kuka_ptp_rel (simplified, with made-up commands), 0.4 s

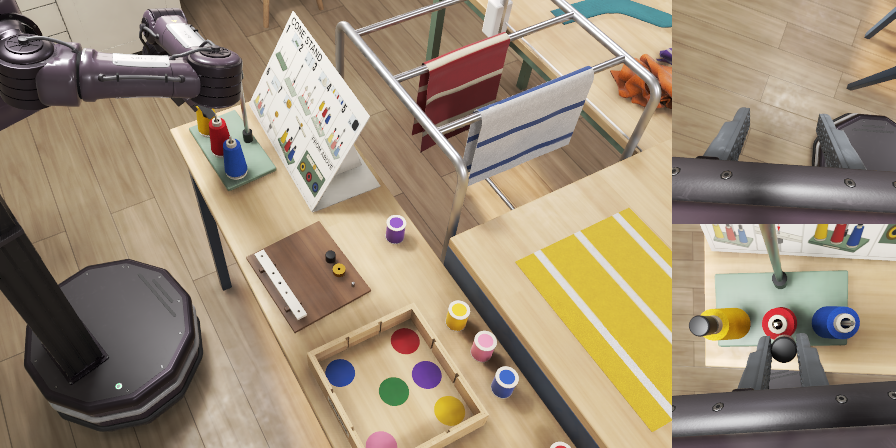R joints 77 35 -103 113 -74 -38 -5, 432 -110 183, 35 -5 -94, -14 -99 0, 23. L joints 60 117 -123 120 -4 -8 -104, 228 478 133, 42 0 -91, 0 -100 0, 64. Torso joints 884. Base. Camera -126 -1197 1327, 39 44 -81, 74 -67 0

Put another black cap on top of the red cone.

R: PTP_REL {A1 -0.42, A2 -1.18, A3 0.14, A4 -3.48, A5 1.71, A6 0.57, A7 -2.74}
R: GRIP(15.2)
